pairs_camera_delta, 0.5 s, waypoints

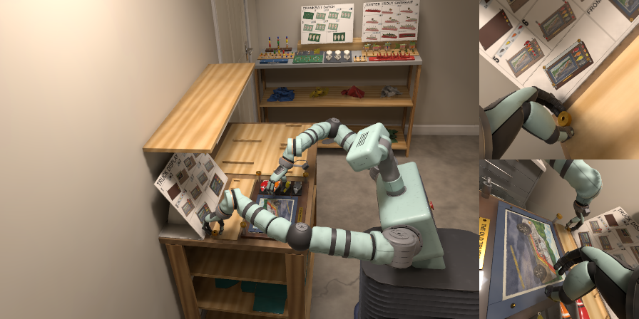R 161 136 1687, 9 85 52, -88 31 -36, 30, tips 13 20 103, 20 63 105, 5 62 105. L -97 285 1580, 10 85 52, 97 3 -23, 27, tips 12 -19 104, 20 -59 105, 6 -59 105. Base. Camera 1085, -10 -84 -53

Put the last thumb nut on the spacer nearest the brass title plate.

R: position x=+1 y=+8 z=+7 rotation rx=+0.5 ry=+0.2 rz=-0.6 grip=+3 thumb thumb_x=+0 thumb_y=-3 thumb_z=+1 index index_x=+0 index_y=-1 index_z=+0 middle middle_x=+0 middle_y=+0 middle_z=+0 | L: position x=-1 y=+1 z=+1 rotation rx=-0.1 ry=+0.1 rz=-0.1 grip=-23 thumb thumb_x=+0 thumb_y=-6 thumb_z=+0 index index_x=+0 index_y=+8 index_z=+0 middle middle_x=+0 middle_y=+9 middle_z=+0
